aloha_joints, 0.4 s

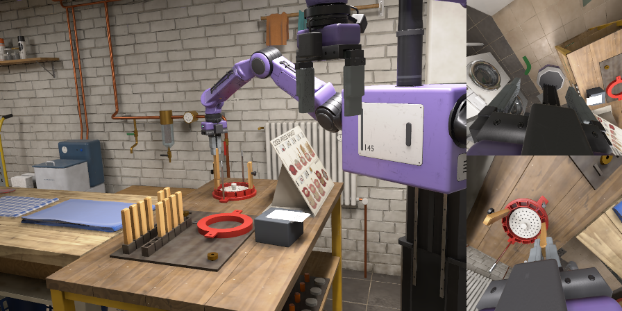R joints 152 43 -70 70 36 -74 -150, 219 -770 195, 0 0 -100, 100 -3 0, 11. L joints 149 22 40 70 4 -118 65, 536 210 436, 0 0 -100, 0 -100 0, 94. Torso joints 827. Base. Camera 1017 713 494, -50 -84 -19, -85 52 -6
[2.603, 0.386, 0.697, 1.220, 0.073, -2.055, 1.138, 1.00, 2.659, 0.745, -1.226, 1.221, 0.632, -1.296, -2.613, 0.12, 0.827, 0.000, 0.000, 0.000]

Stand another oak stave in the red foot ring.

[2.604, 0.388, 0.697, 1.223, 0.071, -2.052, 1.137, 1.00, 2.576, 0.825, -1.160, 1.242, 0.616, -1.147, -2.683, 0.00, 0.828, 0.000, 0.000, 0.000]
